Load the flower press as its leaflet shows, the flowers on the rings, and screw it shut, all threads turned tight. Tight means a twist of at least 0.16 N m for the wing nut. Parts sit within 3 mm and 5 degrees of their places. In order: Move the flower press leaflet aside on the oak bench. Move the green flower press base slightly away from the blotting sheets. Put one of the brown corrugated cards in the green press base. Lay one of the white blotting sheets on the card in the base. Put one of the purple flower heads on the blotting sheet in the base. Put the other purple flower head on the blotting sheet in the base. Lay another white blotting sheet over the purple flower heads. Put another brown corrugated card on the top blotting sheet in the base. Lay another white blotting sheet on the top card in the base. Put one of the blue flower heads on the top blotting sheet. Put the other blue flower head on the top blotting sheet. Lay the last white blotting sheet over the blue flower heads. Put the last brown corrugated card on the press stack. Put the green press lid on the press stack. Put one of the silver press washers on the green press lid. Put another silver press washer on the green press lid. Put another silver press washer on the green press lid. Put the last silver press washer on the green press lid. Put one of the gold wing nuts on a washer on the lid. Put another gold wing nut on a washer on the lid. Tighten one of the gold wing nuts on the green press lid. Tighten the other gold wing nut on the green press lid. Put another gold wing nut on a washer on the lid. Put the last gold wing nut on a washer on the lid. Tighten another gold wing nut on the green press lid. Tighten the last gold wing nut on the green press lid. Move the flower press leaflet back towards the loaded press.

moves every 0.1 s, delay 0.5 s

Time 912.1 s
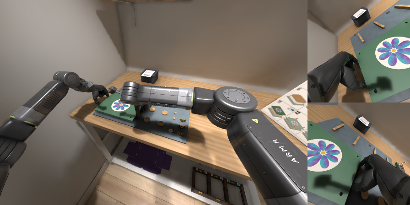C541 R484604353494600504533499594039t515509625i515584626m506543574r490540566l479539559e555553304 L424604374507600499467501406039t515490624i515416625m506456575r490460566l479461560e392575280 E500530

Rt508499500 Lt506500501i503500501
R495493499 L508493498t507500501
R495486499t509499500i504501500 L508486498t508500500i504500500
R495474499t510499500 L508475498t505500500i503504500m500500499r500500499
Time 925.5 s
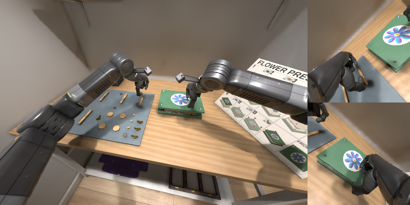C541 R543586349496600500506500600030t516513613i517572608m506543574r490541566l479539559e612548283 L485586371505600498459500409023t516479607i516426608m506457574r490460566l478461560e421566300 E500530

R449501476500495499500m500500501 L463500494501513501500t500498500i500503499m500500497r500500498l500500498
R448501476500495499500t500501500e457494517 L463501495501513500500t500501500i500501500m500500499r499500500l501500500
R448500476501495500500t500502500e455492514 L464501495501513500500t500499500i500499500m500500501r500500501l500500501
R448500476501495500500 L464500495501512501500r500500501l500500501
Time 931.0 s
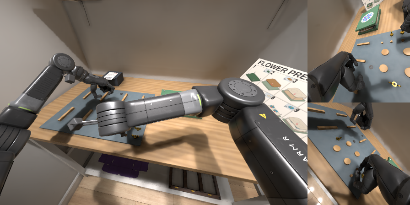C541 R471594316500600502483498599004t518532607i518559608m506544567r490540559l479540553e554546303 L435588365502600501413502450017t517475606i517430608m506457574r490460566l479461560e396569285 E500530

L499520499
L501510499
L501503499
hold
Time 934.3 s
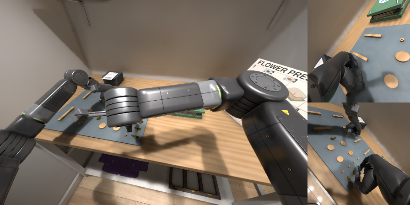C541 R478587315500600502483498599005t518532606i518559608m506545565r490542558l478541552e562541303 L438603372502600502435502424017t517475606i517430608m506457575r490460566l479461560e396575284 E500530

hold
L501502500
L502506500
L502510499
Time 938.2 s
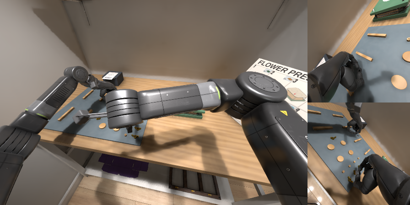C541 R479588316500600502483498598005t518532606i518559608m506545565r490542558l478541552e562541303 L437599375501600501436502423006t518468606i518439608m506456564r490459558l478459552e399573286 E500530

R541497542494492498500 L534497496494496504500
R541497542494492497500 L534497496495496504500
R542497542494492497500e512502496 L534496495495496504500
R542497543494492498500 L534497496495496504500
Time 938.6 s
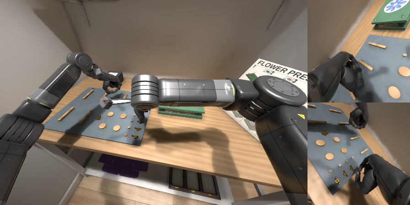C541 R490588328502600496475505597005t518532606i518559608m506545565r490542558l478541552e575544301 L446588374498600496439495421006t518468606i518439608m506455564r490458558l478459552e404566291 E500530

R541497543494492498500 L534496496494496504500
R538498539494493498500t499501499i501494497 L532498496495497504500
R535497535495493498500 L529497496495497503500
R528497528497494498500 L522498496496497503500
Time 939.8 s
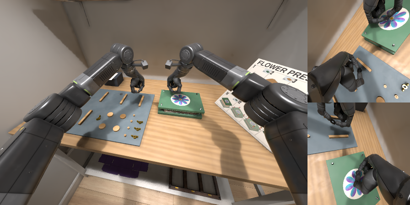C541 R531586370514596475452529583005t517532607i518559608m506545565r490542558l478541552e581548300 L479586370486596475452471417006t518468606i518439608m506455564r490458558l478459552e430558302 E500530

hold
hold
R499499498 L499499499
L498499499
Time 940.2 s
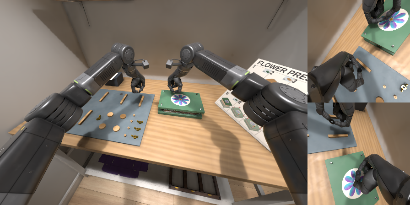C541 R531586370515596475452529583005t517532607i518559608m506545565r490542558l478541552e581548300 L479586370486596475452471417006t518468606i518439608m506455564r490458558l478459552e431557302 E500530

R499499498
hold
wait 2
Lt499499499i500505497r499499500 B504498495
B514491483
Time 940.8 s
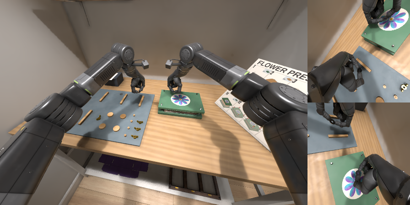C541 R531586370515596475452529583005t517532607i518559608m506545565r490542558l478541552e580548300 L479586370486596475452471417006t518468606i518439608m506455564r490458558l478459552e431558302 E500530

B526483467
B535476456
B538475453
B533478460
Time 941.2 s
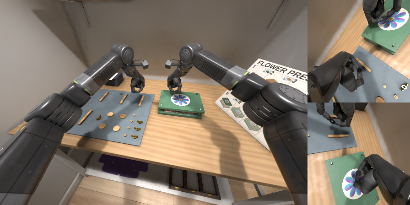C541 R531586370515596475452529583005t517532607i518559608m506545565r490542558l478541552e580548300 L479586370486596475452471417006t518468606i518439608m506455564r490458558l478459552e430558302 E500530

B520487475
hold
hold
hold
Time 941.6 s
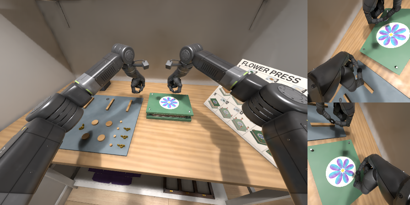C541 R532587371515596475452530583005t517532607i518559608m506545565r490542558l478541552e578548300 L479587371486596475452471417006t517469607i518440608m506455564r489458558l478459552e429558299 E500530

hold
hold
hold
hold
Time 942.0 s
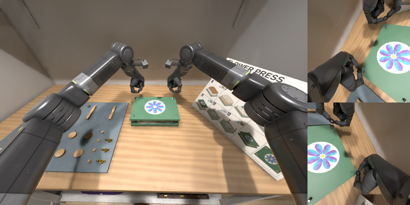C541 R530586369514596475452529583005t517532607i518559608m506545565r490542558l478541552e580547299 L478586369485596475453471417006t517469607i518440608m506455564r489458558l478459552e429557301 E500530

hold
hold
hold
hold
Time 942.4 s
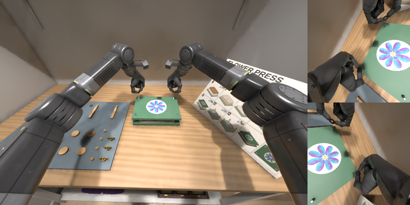C541 R531587370515596475452529583005t517532607i518559608m506545565r490542558l478541552e580548300 L479587370486596475452471417006t517469607i518440608m506455564r489458558l478459552e431558302 E500530

hold
hold
hold
hold
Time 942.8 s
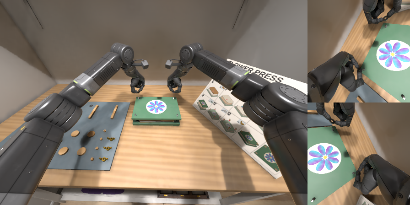C541 R531586370515596475452529583005t517532607i518559608m506545565r490542558l478541552e581548300 L479586370486596475452471417006t517469607i518440608m506455564r489458558l478459552e431558302 E500530

Rt500503498i501496498
R500500499 L500500499
R500503498498500499500 L500503499498500501500
R500508498497501498500 L501507499497501502500
R499513498496501498500 L501512500496501503500
R499515499496501498500 L501515500496501503500
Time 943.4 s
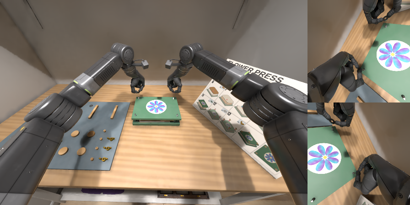C541 R531586370515596475452529583005t517532607i518559608m506545565r490542558l478541552e580548300 L479586370486596475452471417006t517469607i518440608m506455564r489458558l478459552e431558302 E500530

R499514498 L501514499
R500510498 L501510499
R501505498 L500506499
R500502499 L500503498
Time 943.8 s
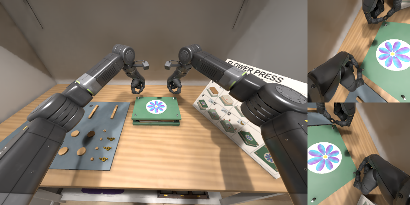C541 R531588370516595472453532582005t517532607i519559608m506545565r490542558l478541552e579548301 L479588370484595472452468418006t517469607i518440608m506455564r489458558l478459552e432558303 E500530

R499501499
R499501499 L499501498
R501500498 L499500498
R501500497 L498499497
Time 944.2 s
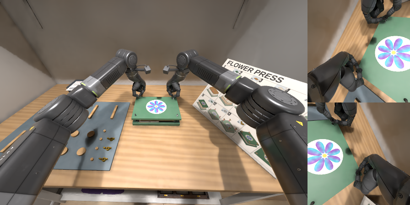C541 R531594370517593469454536581005t517532607i519559608m506545565r490542558l478541552e578551301 L479594370482593469453464419006t517469607i518440608m506455564r489458558l478459552e435559303 E500530

R502499496 L498498496
R501499496 L498499496500500499500
R501499496502500501500 L498499496502500498500t500498499
R500500497505500503500 L499499497505500497500
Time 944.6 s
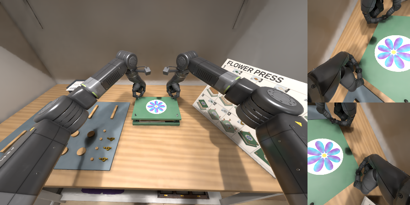C541 R531595370517593469454535581005t517532607i519559608m506545565r490542558l478541552e578551301 L479595370482593470453464419006t517469607i518440608m506455564r489458558l478459552e434560303 E500530

R500500497509500505500 L499499498509500495500
R500501498512500506500 L499500498512500493500
R500501498512500507500 L500500498512500492500
R500502499511500507500 L500501498511500493500
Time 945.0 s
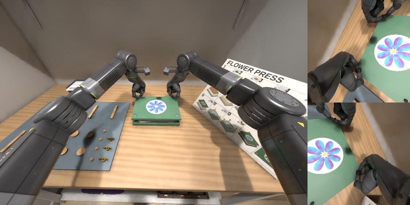C541 R531595369517594469454535581005t517532607i518560608m506545565r490542558l478541552e579551301 L479595370482594470452465419006t517468606i518439608m506455564r489458558l478459552e433561302 E500530

R500503499510500506500 L500502499510500494500
R500504499509500505500e515506493 L500502499508500495500
R500504498506500504500 L500502499506500496500
R500501498504500503500t500501499i500497499 L499501499504500497500t500499499i501503499
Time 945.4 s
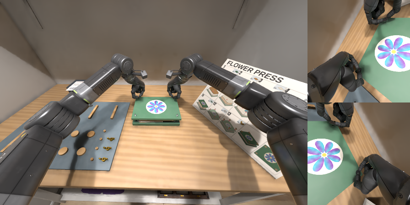C541 R531595369511598482452521585005t517532607i518559608m506545565r490542558l478541552e586553299 L479595370489598482450479416006t517468607i518439608m506455564r489458558l478459552e426565301 E500530

R500500498502500501500t501500500i500499500 Lt500499500i500501500
Rt500499500i500501500 L500499499t500501500i500499500
Rt500498500i500502500 Lt500502500i500498500
Rt500497500i500503499 Lt500503500i500497500
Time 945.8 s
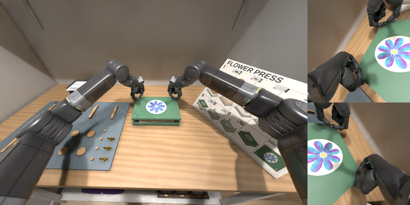C541 R531597370503600494451507587005t517532607i518559608m506545565r490542558l478541552e594557295 L479596371497600494449493414006t517469607i518440608m506455564r489458558l478459552e418571298 E500530

Rt500496500i500505500m500500502r500500501l500500501 Lt500506501i499493500m500501504r500502503l500500502
Rt500495500i499507500m500499505r500500503 Lt500504500m500501507r500501505l501502505
Rm500500506r500499504l501497503 Lt500502499m500501507
Rm500500506r500500504l501498504 Lm500500505r500500503l500500503
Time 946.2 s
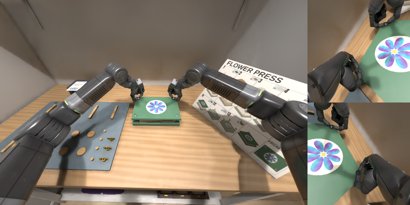C541 R531597370502600497451504587006t517532607i518560608m506545565r490542558l478541552e597558294 L479597371499600497449497414007t517469607i518439608m506455564r489458558l478459552e416572297 E500530

Rm500500504r500501503l500499502 Lm500500503r500500502l500500502
R499497499m500499503r500500502l500500502 L500497499r500500502
R500493499r500500502l500500502 L500493499l500500501
R500488499m500500501 L499488499r500500501l500500501
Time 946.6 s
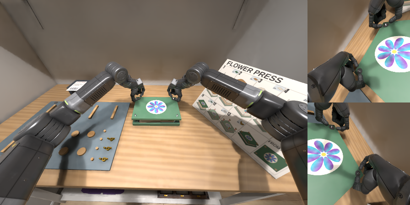C541 R531597370502600497451504587014t517526607i518567608m506544568r490542560l478541553e597558294 L479597371499600497449496414015t517475607i517432608m506457570r490459562l479460556e417572297 E500530

R500483499r500499501l501500502 L499483499r500501501
R500481499r500499501 L500482499m500500501
R500484499 L500484499
R500489499r500499501 L500489499l501501501
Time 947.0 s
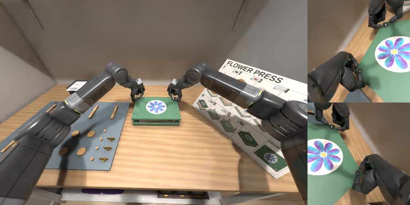C541 R531597370502600497451504587016t517525607i517568608m506543574r490542564l478539557e596558294 L479597371499600497449496414015t517474606i517432608m506457574r490459564l478460558e417572297 E500530

L500494499
hold
hold
B500502500
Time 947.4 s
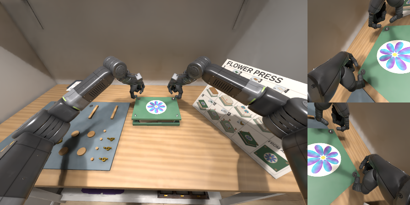C541 R531591370502600497451504587016t517525607i517568608m506544574r490541565l479539559e596555295 L479591371499600497449496414015t517474606i517432608m506457574r490460566l478460559e417570298 E500530

B500511500
B500524500
B500538500
B501548501
B501557501
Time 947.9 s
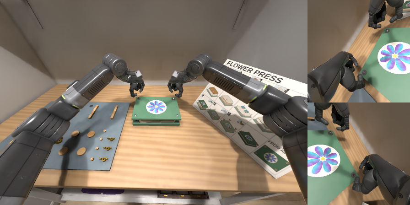C541 R531589370502600497451504587016t517525607i517568608m506544574r490540566l479539560e596554295 L479589371499600497449496414015t517474606i517432608m506457574r490460566l479461560e418568298 E500530

B500563501
R501499499 B500565500
L500498498501500500500 B500564500
B501560501
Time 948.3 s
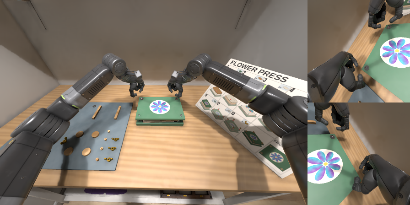C541 R530589370501600497451503587016t517525607i517568608m506544574r490540566l479539560e594554295 L478589371498600497449496414015t517474606i517432608m506457574r490460566l479461560e415568298 E500530

B501554501
B501545501
B500533500
B500520500
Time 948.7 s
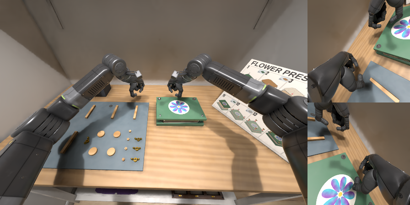C541 R531589370502600497451504587016t517525607i517568608m506544574r490540566l479539560e596554295 L479589371499600497449496414015t517474606i517432608m506457574r490460566l479461560e417568298 E500530

hold
hold
hold
hold
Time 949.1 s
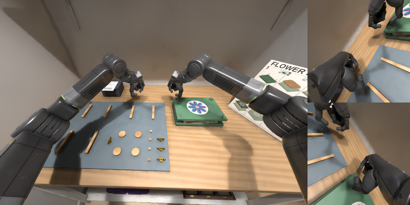C541 R531589370502600497451504587016t517525607i517568608m506544574r490540566l479539560e597554295 L479589371499600497449497414015t517474606i517432608m506457574r490460566l479461560e419568298 E500530

hold
hold
hold
hold
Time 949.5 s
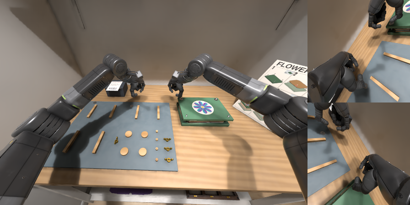C541 R531589370502600497451504587016t517525607i517568608m506544574r490540566l479539560e596554295 L480589371499600497449497414015t517474606i517432608m506457574r490460566l479461560e418568298 E500530

R495499497t500499500i500501500 L494499498t500501500i500499500
R487499495500501500500 L485499497
R476499492501502500500 L472499495
R467498490501503500500 L462498493501500499500
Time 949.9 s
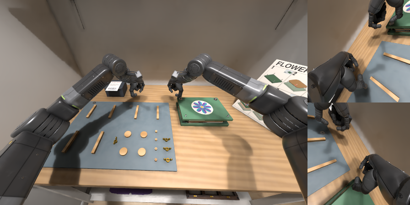C541 R531589370502600497451504587016t517525607i517568608m506544574r490540566l479539560e596554295 L479589371499600497449497414015t517474606i517432608m506457574r490460566l479461560e417568298 E500530

R459499487501503500500 L452498492
R453499486501504501500 L446499491
R450499485501504501500e470495511 L443499491501501500500
R450499485501504501500e468493510 L443499491
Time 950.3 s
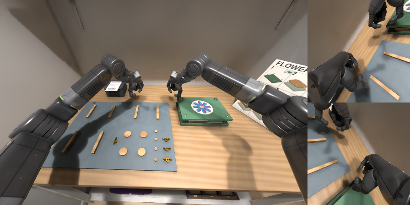C541 R529589370501600497451504587017t517525607i517569608m506544574r490540566l479539560e595554295 L478589371498600497449497414016t517475606i517431608m506457574r490460566l479461560e415569297 E500530

R451498485502504500500 L444498491
R451499485502504500500 L444499491501500499500
R452499487501504501500 L444499493
R452499491501505501500 L444499497
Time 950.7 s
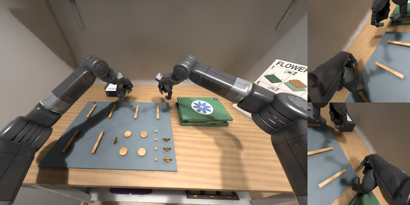C541 R514589365501600498455502589017t517524607i517569608m506544574r490540566l479539560e588554298 L460589368499600498449498414017t517475606i517431608m506457575r490460566l479461560e404571291 E500530

R454499503501505501500 L447498508500500500500e491493493
R457500514502504500500 L451498519501501500500e501490504
R465508522501503500500 L458498527
R471517523501502501500 L467498527501500500500
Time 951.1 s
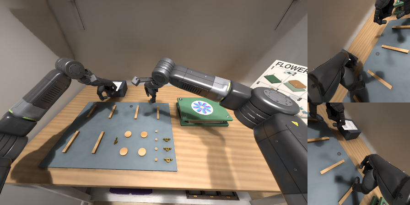C541 R495589360501600500460500592017t517524607i517569608m506544574r490540566l479539560e575551302 L438589365500600500448500414017t517475606i517431608m506457575r490460566l479461560e392572282 E500530

R483528517 L480498519
R493532509e486516499 L492498509
R500528502 L499498501
R501519499
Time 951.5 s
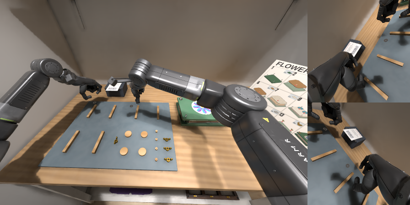C541 R478589360500600500465499594017t517524607i517569608m506544574r490540566l479539560e557551304 L419589366501600501448501414017t517475606i517431608m506457575r490460566l479461560e388570278 E500530

R501510499501500500500
R501504499
hold
hold
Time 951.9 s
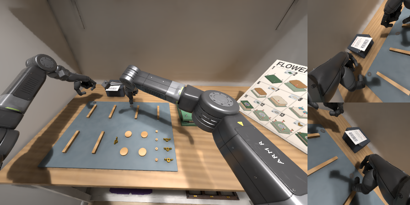C541 R468599367499600501468499595017t517524607i517569608m506544574r490540566l479539560e545555303 L407589375502600501448502415017t517475606i517431608m506457575r490460566l479461560e393566282 E500530

hold
hold
hold
R502498499 L502498499
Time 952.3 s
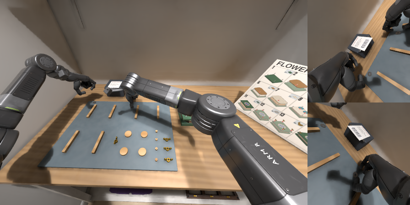C541 R467604368500600502468498595017t517524607i517569608m506544574r490540566l479539560e545558303 L406589375501600502448502414017t517475606i517431608m506457575r490460566l479461560e392566282 E500530

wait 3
R502502499
R502506500
R503510500
R502511500
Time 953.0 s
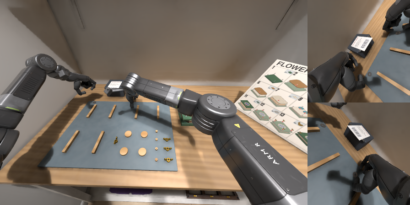C541 R468604368499600502468498595017t517524607i517569608m506544574r490540566l479539560e545558303 L406589375501600502448502414017t517475606i517431608m506457575r490460566l479461560e392566282 E500530

R502511499
R501508499
R501504498
hold
